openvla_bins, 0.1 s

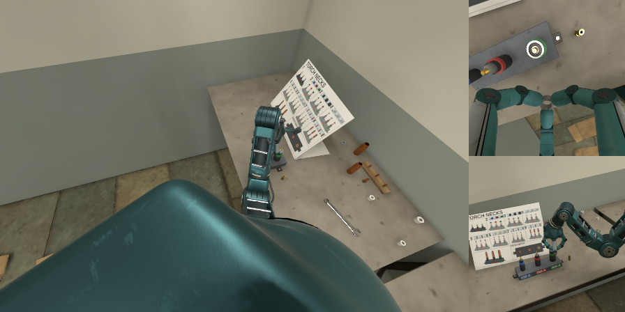R 138 -34 694, 0 53 85, -57 70 -44, 14, tips 0 -15 136, 13 8 136, -13 8 136. Base. Camera 709, 0 -53 -85

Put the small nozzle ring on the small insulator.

129 111 136 128 127 126 1 128 128 128 128 128 128 128 128 128 128 128 128
